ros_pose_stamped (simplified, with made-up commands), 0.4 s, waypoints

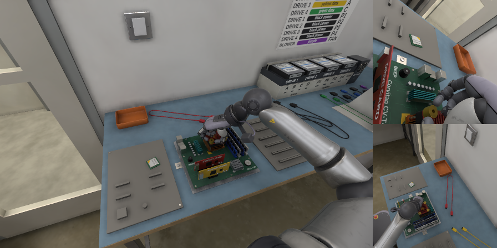R 405 -303 60, 0 0 -100, 77 64 0, 10, tips 14 23 91, 15 56 92, 5 36 62, -9 33 55. Base. Head -30 42. Camera 122 -44 477, 64 -37 -67, -50 -87 0
pose: {position: {x: 0.4048, y: -0.3034, z: 0.0602}, orientation: {x: 0.427, y: 0.904, z: 0.001, w: 0.001}}
gripper: {position: 0.0102}
thumb: {thumb_x: 0.0142, thumb_y: 0.0232, thumb_z: 0.0908}
index: {index_x: 0.0145, index_y: 0.0556, index_z: 0.0917}
middle: {middle_x: 0.0055, middle_y: 0.0365, middle_z: 0.0621}
ring: {ring_x: -0.0086, ring_y: 0.0334, ring_z: 0.0550}
base: {forward: 0.0000, left: 0.0000, turn_left: 0.000}
head: {pan: -0.525, tilt: 0.732}

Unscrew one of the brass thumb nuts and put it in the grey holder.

pose: {position: {x: 0.4055, y: -0.3041, z: 0.0597}, orientation: {x: 0.428, y: 0.904, z: 0.000, w: -0.001}}
gripper: {position: 0.0044}
thumb: {thumb_x: 0.0142, thumb_y: 0.0277, thumb_z: 0.0908}
index: {index_x: 0.0145, index_y: 0.0511, index_z: 0.0917}
middle: {middle_x: 0.0055, middle_y: 0.0367, middle_z: 0.0619}
ring: {ring_x: -0.0087, ring_y: 0.0337, ring_z: 0.0547}
base: {forward: 0.0006, left: 0.0005, turn_left: -0.001}
head: {pan: -0.527, tilt: 0.732}
